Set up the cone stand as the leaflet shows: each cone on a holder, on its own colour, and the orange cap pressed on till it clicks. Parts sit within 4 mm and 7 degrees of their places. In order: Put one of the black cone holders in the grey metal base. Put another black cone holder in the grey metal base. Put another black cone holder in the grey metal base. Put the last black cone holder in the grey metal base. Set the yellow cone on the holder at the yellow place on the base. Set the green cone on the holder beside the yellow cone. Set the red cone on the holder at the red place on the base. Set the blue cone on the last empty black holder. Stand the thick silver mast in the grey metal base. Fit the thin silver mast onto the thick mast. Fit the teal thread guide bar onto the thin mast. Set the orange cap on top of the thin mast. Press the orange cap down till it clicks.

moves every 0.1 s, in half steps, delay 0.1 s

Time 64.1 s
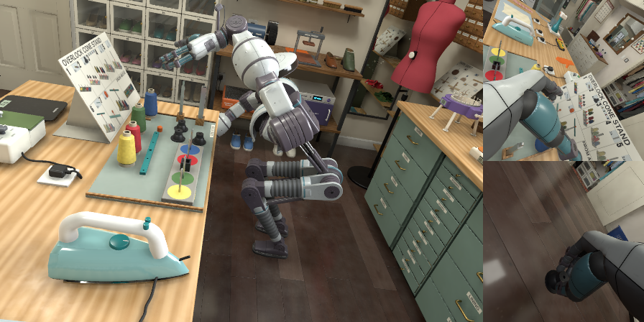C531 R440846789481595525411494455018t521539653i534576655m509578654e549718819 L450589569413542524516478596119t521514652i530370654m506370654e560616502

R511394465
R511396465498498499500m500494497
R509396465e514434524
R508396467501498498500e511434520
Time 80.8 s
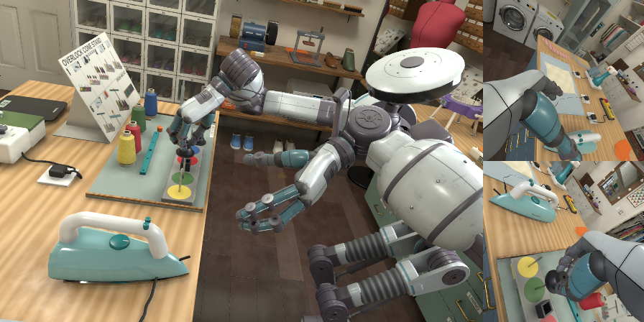C531 R481622469482597513424494435017t521539653i534576655m508577654e530625578 L520589378410542512502478598119t521514652i530370654m506370654e641588317

R501500503
Rt504517495i497487495
R500500500
hold
hold
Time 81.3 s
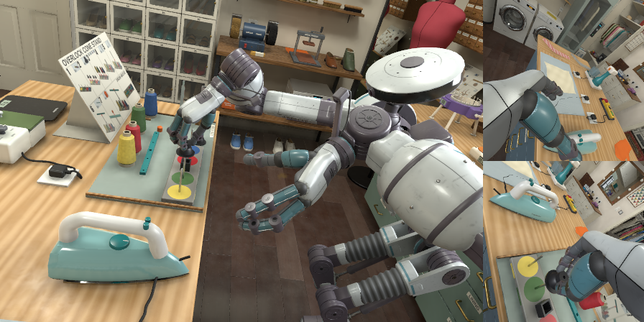C531 R481622469482597513424494435017t521539653i534576655m508577654e530625578 L520589378410542512502478598119t521514652i530370654m506370654e641588317

R500508500499500497500
R500518500498500495500
R500524500
R498528499
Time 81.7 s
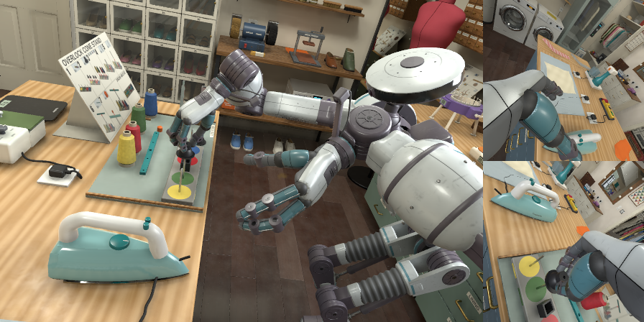C531 R482624469483598512424495435017t521539653i534576654m508577654e530626578 L520589378410542512502478598119t521514652i530370654m506370654e641588317

R500542500
R500558500
R500566500e511536516
R500564500e511534514
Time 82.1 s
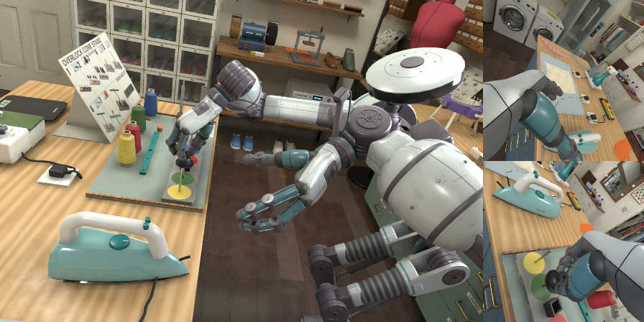C531 R481633469484598512424496435017t521539653i534576654m508577654e532632579 L520589378410542512502478598119t521514652i530370654m506370654e641588317

R500552500e510528511
R500536500t504513496i498490497m500497499
R500520500t501504499i499497499m500499500
Rt500499500i500501500m500501500
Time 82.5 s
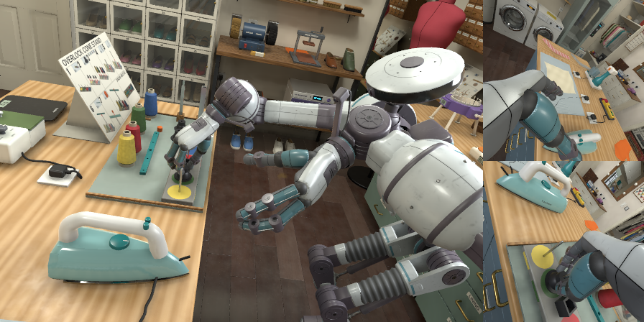C531 R481644469484598512424496435017t521539653i534576655m508577654e534638582 L520589378410542512502478598119t521514652i530370654m506370654e641588317

hold
R500502500i500501500m500501500
Rt500499500m500501500
Rt500497500i500503500m500504500
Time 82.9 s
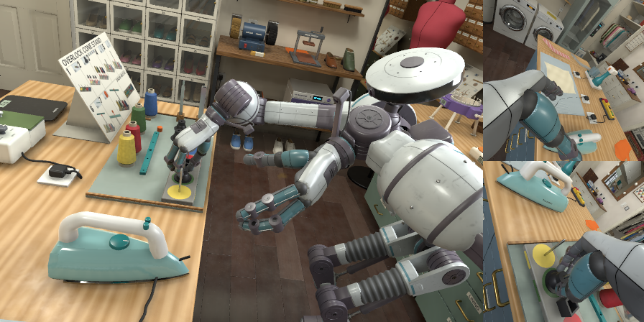C531 R481645469484598512424495435021t521537653i534578655m508578654e534638582 L520589378410542512502478598119t521514652i530370654m506370654e641588317

Rt500493500i500507500m500508500
Rt501491499i500511499m500511500
Rt501493500i500508500m501507501
R500494500t500497500i500504500m501502501
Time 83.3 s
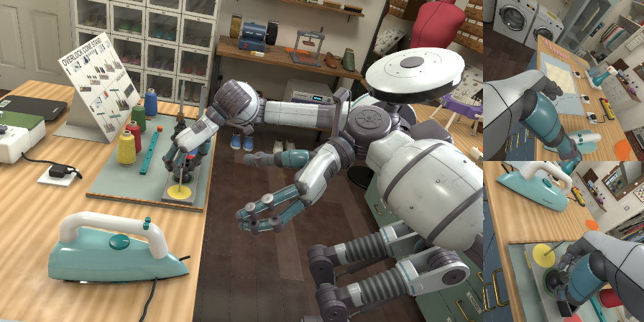C531 R481645469484598512424496435038t521529653i534587654m508588654e534638582 L520589378410542512502478598119t521514652i530370654m506370654e641588317

R500476500
R499452502m500499500
R499428513
R496416529
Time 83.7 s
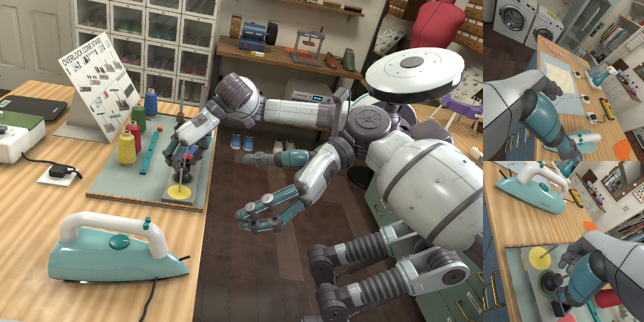C531 R481638469484598512424495435041t521527653i534589655m509588655e533636581 L520589378410542511502478598119t521514652i530370654m506370654e641588317

R490424557e505454537
R486444581501500503500e518468558
R482466599503500503500e527486571
R481484606504498502500e535498575
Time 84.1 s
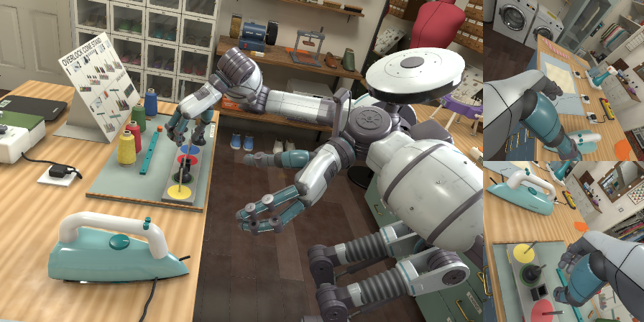C531 R479624483482598513424495435041t521527653i534589655m509588655e534627588 L520589378410542512502478598119t521514652i530370654m506370654e641589317

R480494605504498502500e540504577
R482498604503500503500e545504577
R481506606503500503500
R481510606
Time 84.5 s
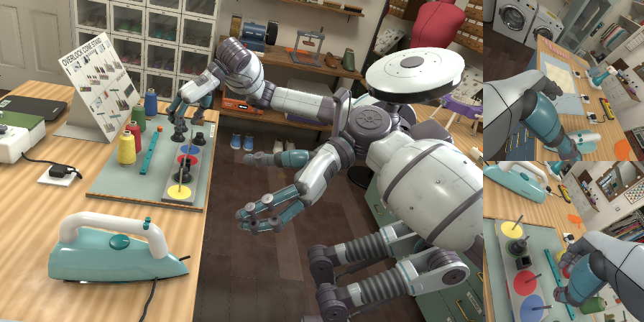C531 R476623505480597515425494434041t521527653i534589655m509588655e542628604 L520590378410542512503478598119t521514652i530370654m506370654e641589317

R481516606504500502500
R480520603503500503500
R481528601503500503500e558510565
R481532601503500503500
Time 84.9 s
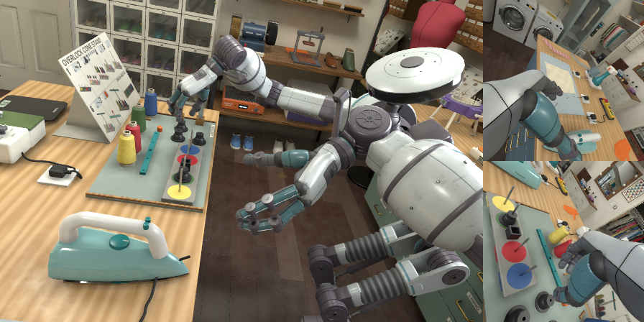C531 R472626527478596516425494434041t521527653i534589655m509588655e553630618 L520589378410542512503478598119t521514652i530370654m506370654e641589317

R482534599
R485532592504500502500
R486528579503500503500
R489524565
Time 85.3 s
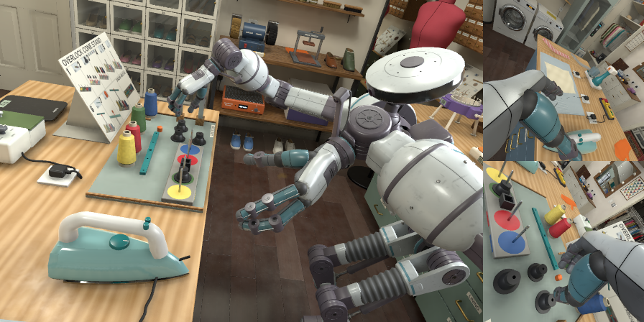C531 R468633548476595518426494433041t521527653i534589655m509588655e566633630 L520589378410542512502478598119t521514652i530370654m506370654e641589317

R491516544502500501500
R495510526
R497504512
hold
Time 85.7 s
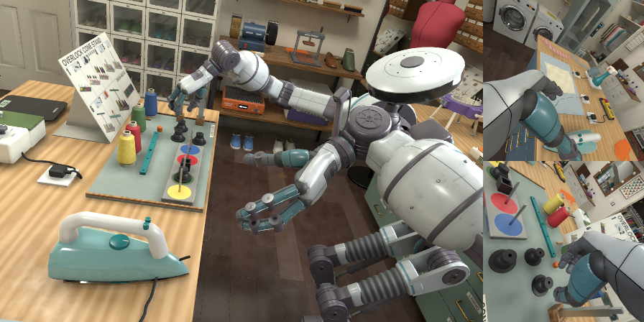C531 R467636556475595519426494433041t521527653i534589655m509588655e572634634 L520589378410542512502478598119t521514652i530370654m506370654e641588317

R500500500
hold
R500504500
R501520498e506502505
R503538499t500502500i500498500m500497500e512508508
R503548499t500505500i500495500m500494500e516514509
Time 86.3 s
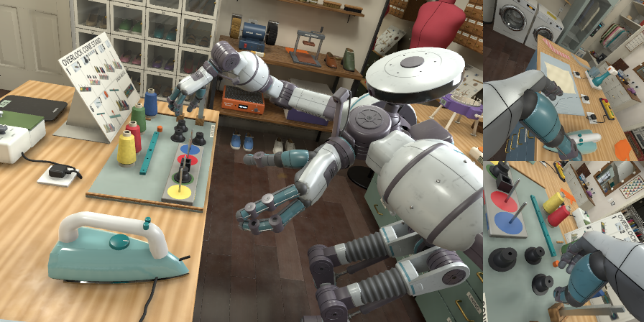C531 R467638556475595519426494433041t521527653i534589655m509588655e573634635 L520589378410542512502478598119t521514652i530370654m506370654e641588317

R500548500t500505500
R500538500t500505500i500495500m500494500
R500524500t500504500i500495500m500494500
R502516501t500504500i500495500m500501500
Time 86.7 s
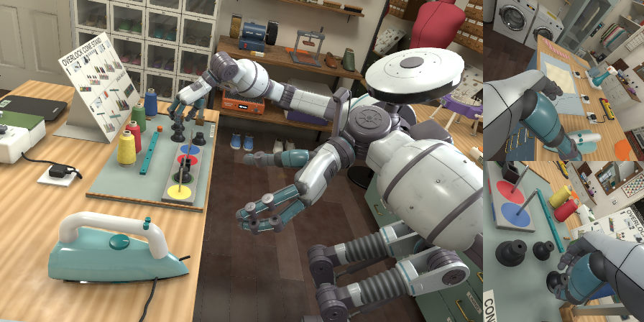C531 R467647556475595519426494433030t521533653i534584655m509582654e575637636 L520589378410542512502478598119t521514652i530370654m506370654e641589317

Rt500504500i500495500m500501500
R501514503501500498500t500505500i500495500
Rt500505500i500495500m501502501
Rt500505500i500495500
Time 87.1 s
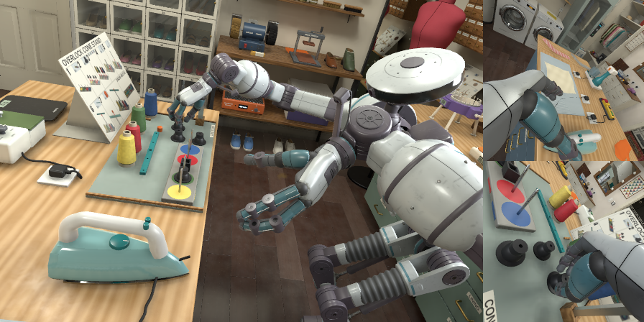C531 R467647556474595519426493433022t521538653i534577655m508582653e576637637 L520589378410542512502478598119t521514652i530370654m506370654e641589317

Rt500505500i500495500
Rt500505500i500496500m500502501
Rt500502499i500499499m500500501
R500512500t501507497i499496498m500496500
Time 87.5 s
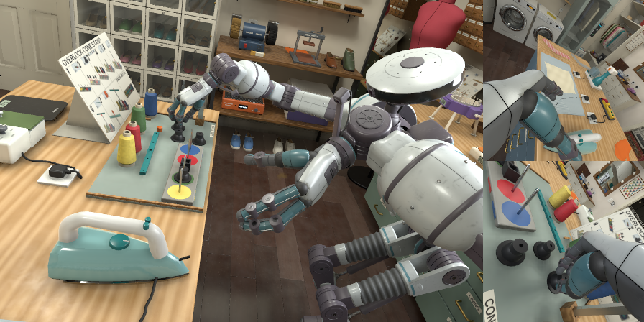C531 R467647556474595519426492434013t522544653i534571655m509583653e576638637 L520589378410542512502478598119t521514652i530370654m506370654e641589317

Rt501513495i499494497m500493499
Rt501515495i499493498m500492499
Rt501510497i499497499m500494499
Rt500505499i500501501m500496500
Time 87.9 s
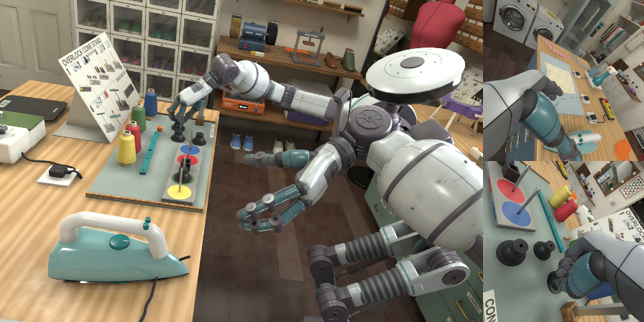C531 R467647556474595519426492433005t522548652i533565652m508583653e576638637 L520589378410542512502478598119t521514652i530370654m506370654e641589317

Rt500501500i500504502m501497500
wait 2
R498502499t500501499
R497492501t499496500i501506500m500500501
R497484501t499486501i501515501m500504501
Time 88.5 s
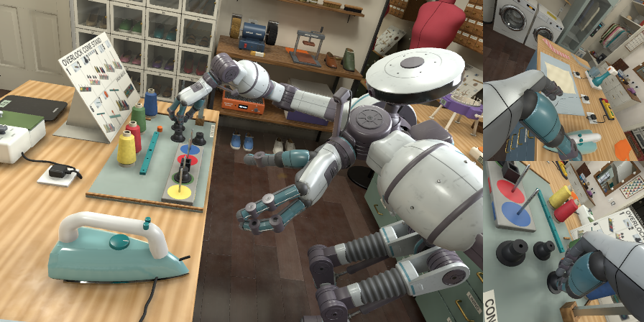C531 R467647556474595519426493433008t522547652i533569654m509582654e576637637 L520589378410542512502478598119t521514652i530370654m506370654e641589317

R497478503t499481502i501519501m500507501
R494480504t500484501i500515501
R491482505m500503500
R489484504
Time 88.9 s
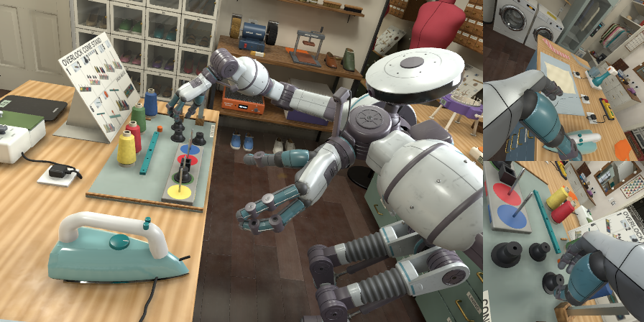C531 R466643557475595519426494433040t521528654i534588655m509589655e574636636 L520589378410542511502478598119t521514652i530370654m506370654e641588317

R491486505t500499500
hold
R497498501
hold
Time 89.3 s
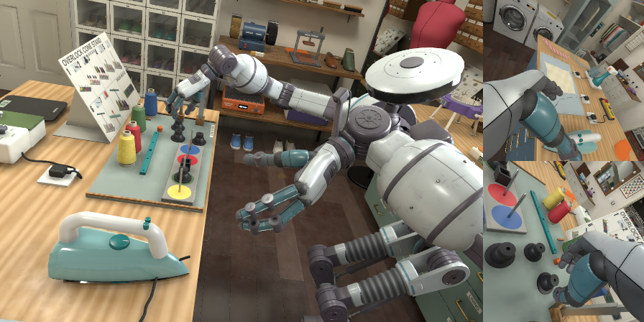C531 R465640558475595519426494433042t521526653i533589655m509589655e573635635 L520589378410542512502478598119t521514652i530370654m506370654e641588317

hold
R498520499t500501500i500499500m500499500
R497538501t500503500i500497500m500498500
R497542501t500506500i500493500m500495500
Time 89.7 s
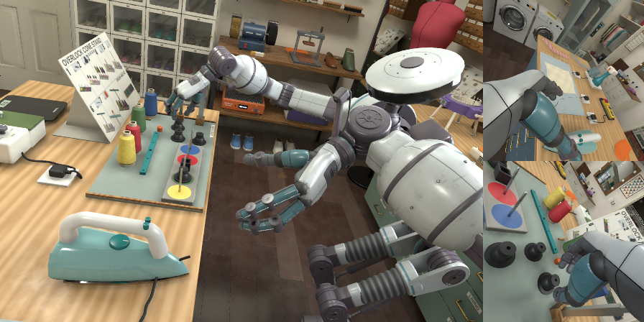C531 R464643558475595519426494433041t521527653i533589655m509589655e573636635 L520589378410542512502478598119t521514652i530370654m506370654e641588317

R497530501t500506500m500495500
R500516500t500505500i500493500m500495500
R500504500t500505500i500493500m500495500
R500500500t500504500i500493500m500495500
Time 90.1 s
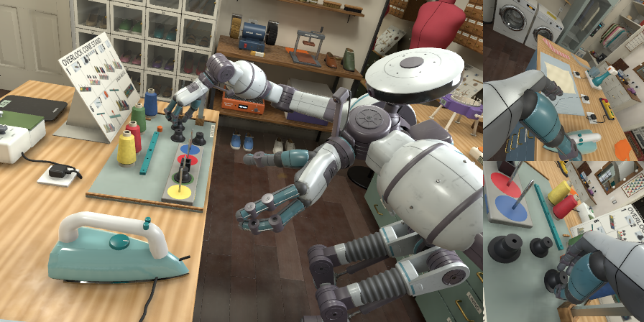C531 R464648558475595519426494433028t522533653i533581655m509583655e575638635 L520589378410542512502478598119t521514652i530370654m506370654e641589317

Rt500504500i500493500m500495500
Rt500500499i500498499m500495500
Rm500495500
Rm500494500
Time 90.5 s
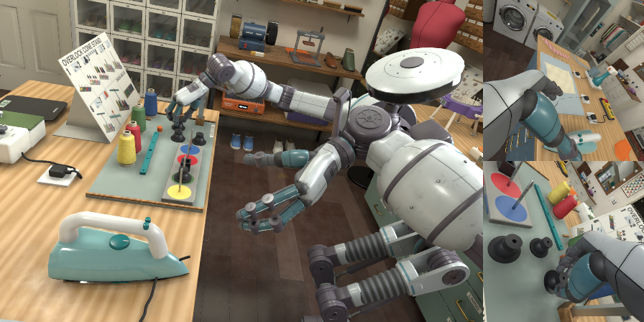C531 R464648558475595519426494433022t521534653i534576655m509577655e575638636 L520589378410542512502478598119t521514652i530370654m506370654e641588317

Rt500506499i500495499m500499499
Rt501514498i499492499m500497498
Rt501516497i499492498m500497497
R500498500m500495498
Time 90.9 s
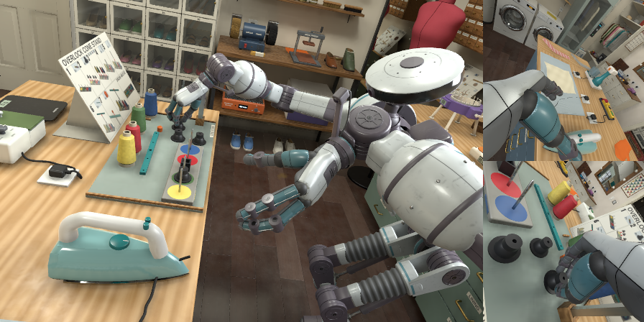C531 R464648558475595519426494433019t521535653i534575655m509576655e575638636 L520589378410542512502478598119t521514652i530370654m506370654e641588317

R501482498i498492497m499494497
R503460493t502514496
R508436477t502515496e476472489
R516426459
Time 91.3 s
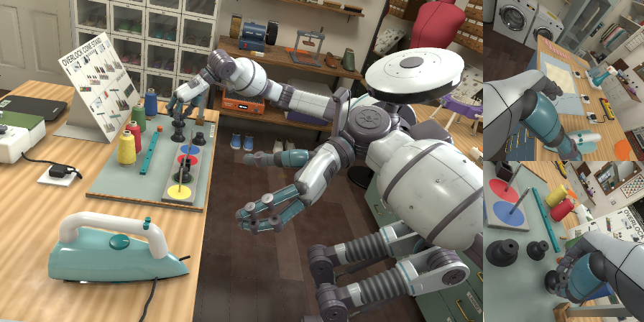C531 R464643557475595519426494434019t521536653i534575655m509575654e573637635 L520589378410542511502478598119t521514652i530370654m506370654e641588317

R523430438i499491497
R531444422t502516496m500494498
R535452413
R535454413t502517495i498490497
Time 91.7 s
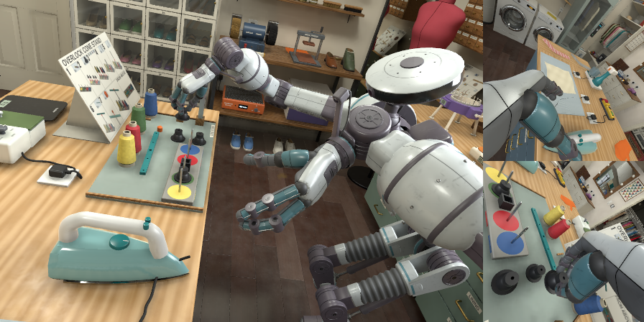C531 R470629543475595519426494433018t521536653i534575655m509575654e565632630 L520589378410542511502478598119t521514652i530370654m506370654e641588317

R535454413t502518495m500492497e451476454
R535456413i498489497e450472451
R534456414499500497500e450472449
R531464420
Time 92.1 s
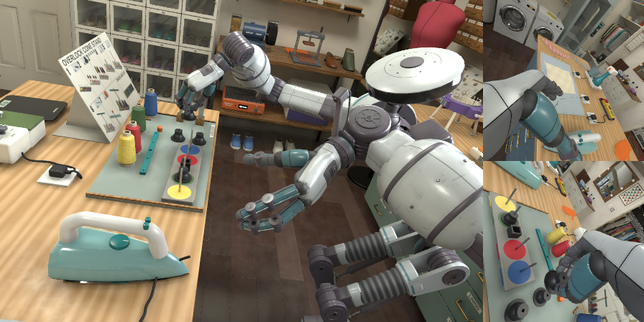C531 R477620524475595519425494434018t521536653i534575655m509575654e555627620 L520590378410542511502478598119t521514652i530370654m506370654e641588317

R522490440
R514522463
R507534485
R501526498
